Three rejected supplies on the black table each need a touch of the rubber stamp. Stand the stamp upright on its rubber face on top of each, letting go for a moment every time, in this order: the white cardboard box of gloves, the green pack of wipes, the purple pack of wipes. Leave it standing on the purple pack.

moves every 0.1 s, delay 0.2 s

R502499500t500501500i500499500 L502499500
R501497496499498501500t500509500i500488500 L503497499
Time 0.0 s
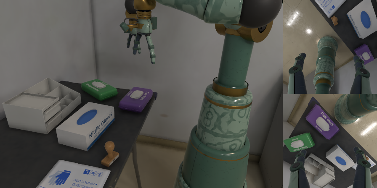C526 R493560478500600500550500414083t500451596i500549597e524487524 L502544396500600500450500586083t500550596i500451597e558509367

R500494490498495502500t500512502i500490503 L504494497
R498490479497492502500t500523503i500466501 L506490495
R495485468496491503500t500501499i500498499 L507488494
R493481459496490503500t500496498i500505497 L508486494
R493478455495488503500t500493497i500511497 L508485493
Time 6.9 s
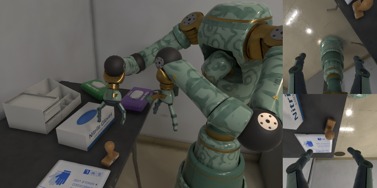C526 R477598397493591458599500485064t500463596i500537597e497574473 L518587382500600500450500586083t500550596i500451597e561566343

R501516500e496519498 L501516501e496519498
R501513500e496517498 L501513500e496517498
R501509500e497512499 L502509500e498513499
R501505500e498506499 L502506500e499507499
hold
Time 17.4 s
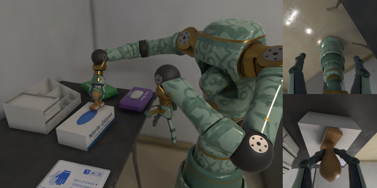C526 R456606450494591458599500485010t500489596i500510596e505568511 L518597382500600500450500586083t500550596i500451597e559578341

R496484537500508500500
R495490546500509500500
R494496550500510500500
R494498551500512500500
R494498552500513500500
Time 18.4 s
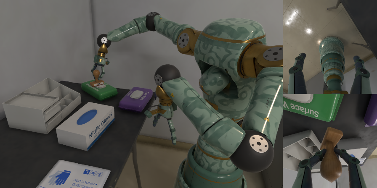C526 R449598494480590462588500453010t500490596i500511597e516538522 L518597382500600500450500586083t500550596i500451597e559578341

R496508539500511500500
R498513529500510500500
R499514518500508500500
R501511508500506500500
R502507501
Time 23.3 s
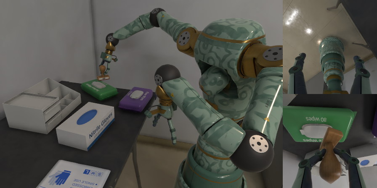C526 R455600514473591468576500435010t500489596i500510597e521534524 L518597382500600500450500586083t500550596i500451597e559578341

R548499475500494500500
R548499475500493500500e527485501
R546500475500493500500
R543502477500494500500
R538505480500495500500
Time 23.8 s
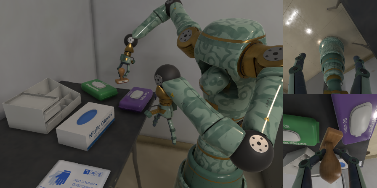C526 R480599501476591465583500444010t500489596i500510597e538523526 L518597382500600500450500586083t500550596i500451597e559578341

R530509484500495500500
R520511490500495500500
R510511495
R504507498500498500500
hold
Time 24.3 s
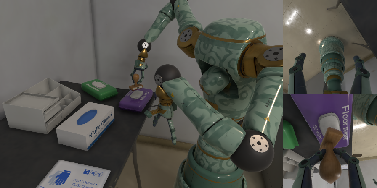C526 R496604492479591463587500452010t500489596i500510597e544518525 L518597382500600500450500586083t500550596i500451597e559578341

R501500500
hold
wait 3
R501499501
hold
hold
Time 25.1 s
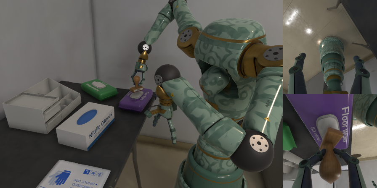C526 R496606492480591463588500453010t500489596i500510597e543519525 L518597382500600500450500586083t500550596i500451597e559578341

hold
R501504499
R501509499
R501510500
R501507500
R501504500
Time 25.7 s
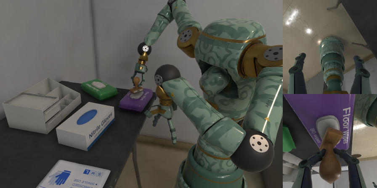C526 R496608492480591463588500453010t500489596i500510597e541520525 L518597382500600500450500586083t500550596i500451597e559578341

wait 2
Rt500509496i500487495
Rt500503499i500496499
Rt500499500i500501500
Rt500497500i500503500
Rt500495500i500505500
Rt500483500i500517500
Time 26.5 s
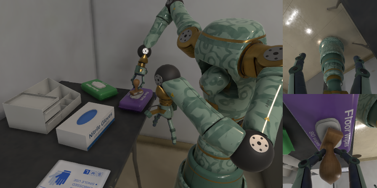C526 R496610492480591463588500453013t500488596i500512597e540521526 L518597382500600500450500586083t500550596i500451597e559578341

Rt500484500i500517500
Ri500512500
hold
Rt500499500
R502498500
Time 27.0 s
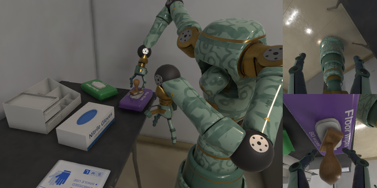C526 R496610492480591463588500453046t500471596i500528597e540521526 L518597382500600500450500586083t500550596i500451597e559578341

R503492502
R504485505e514493498
R506473509e526489497
R508461511e540491497
R508455511e547499498
R507454510e545509499
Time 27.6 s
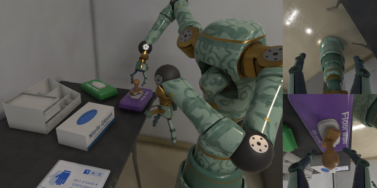C526 R497604495480591463588500453048t500470596i500529597e547518525 L518597382500600500450500586083t500550596i500451597e559579341

R506460508e535513501
R505468506e522510500
R503478504e512509501
R502486501e507511503
R501493501e503508502
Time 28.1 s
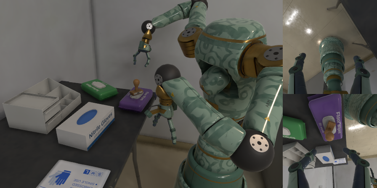C526 R500582500480591463588501453048t500470596i500529597e568521525 L518597382500600500450500586083t500550596i500451597e559578341

R501497500
hold
hold
hold
hold
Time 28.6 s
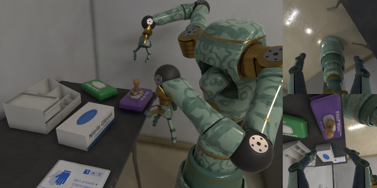C526 R500578500480591463588500453048t500470596i500529597e570525525 L518597382500600500450500586083t500550596i500451597e559579341

hold
hold
hold
hold
hold
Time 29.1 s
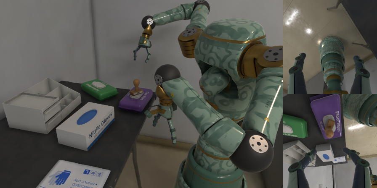C526 R500578500480591463588500453048t500470596i500529597e570524525 L518597382500600500450500586083t500550596i500451597e559579341

hold
hold
hold
hold
hold
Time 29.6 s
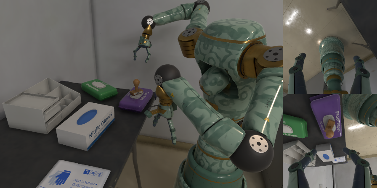C526 R500578500480591463588500453048t500470596i500529597e570524525 L518597382500600500450500586083t500550596i500451597e559579341

done
